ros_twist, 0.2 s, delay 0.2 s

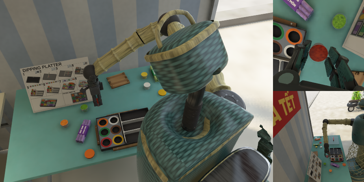R 732 7 928, 1 0 -100, 92 -39 1, 47. Base. Camera -192 350 2039, 55 -38 -74, -60 -80 -3

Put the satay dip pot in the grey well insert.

twist: {linear: {x: -0.246, y: 0.100, z: 0.013}, angular: {x: 0.00, y: 0.00, z: 0.00}}
gripper: {position: 0.044}
cmd_vel: {linear: {x: 0.000, y: 0.000}, angular: {z: 0.00}}
